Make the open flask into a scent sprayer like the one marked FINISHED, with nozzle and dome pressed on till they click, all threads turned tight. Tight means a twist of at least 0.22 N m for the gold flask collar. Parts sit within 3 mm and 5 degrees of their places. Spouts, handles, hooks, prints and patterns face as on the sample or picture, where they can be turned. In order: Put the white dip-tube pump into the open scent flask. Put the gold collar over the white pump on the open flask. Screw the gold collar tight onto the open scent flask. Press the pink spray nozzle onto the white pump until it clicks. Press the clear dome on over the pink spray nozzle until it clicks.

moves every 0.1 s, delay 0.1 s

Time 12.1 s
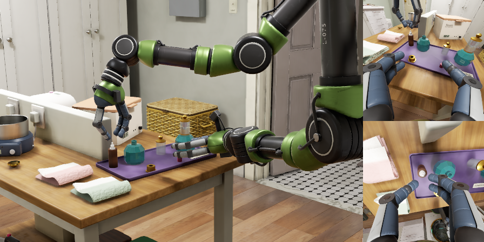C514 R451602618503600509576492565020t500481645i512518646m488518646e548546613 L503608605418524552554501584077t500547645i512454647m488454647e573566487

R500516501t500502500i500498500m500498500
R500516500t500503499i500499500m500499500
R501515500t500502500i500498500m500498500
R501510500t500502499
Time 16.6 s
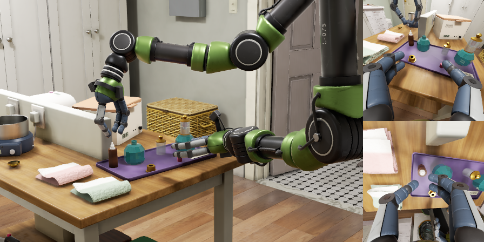C514 R451600619502600509562492578020t500481645i512518646m488518647e546544614 L503608605418524552554501584077t500547645i512454647m488454647e573566487

R501503500
hold
hold
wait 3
R501504500
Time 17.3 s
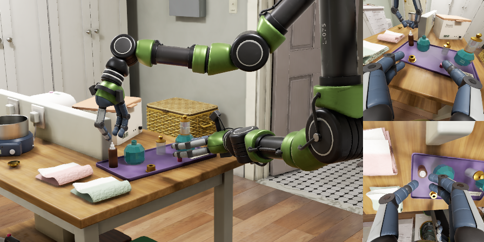C514 R451602619502600509563492577020t500481646i512518646m488518647e547545614 L503608605418524552554501584077t500547645i512454647m488454647e573566487

R500509501
R500514501
R500515501t500502500i500498500m500497499
R501515500t500503499m500496499
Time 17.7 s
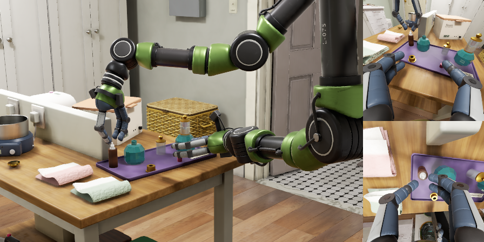C514 R451605619502600509563492577020t500481646i512518646m488518647e547544614 L503608605418524552554501584077t500547645i512454647m488454647e573566487

R501514500t500502500i500498500m500498500
R501510500t500503499m500498499
Rt500500501m500501500
Rm500501500
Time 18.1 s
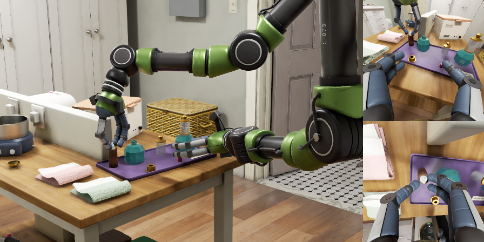C514 R451610619502600509563492577014t500484645i512516646m488515646e546544614 L503608605418524552554501584077t500547645i512454647m488454647e573566487

Rt500503500i500496500m500497500
Rt500506500
Ri500495500m500496500
Rt500505500i500495500m500496500
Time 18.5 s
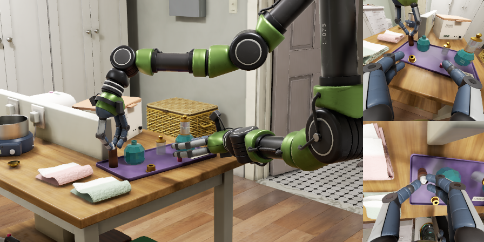C514 R451610619502600509563492577008t500488646i512513646m488513646e546544614 L503608605418524552554501584077t500547645i512454647m488454647e573566487

Rt500501500i500495500m500496500
Ri500500499m500496501
Ri500501499m500496500
Rm500495500
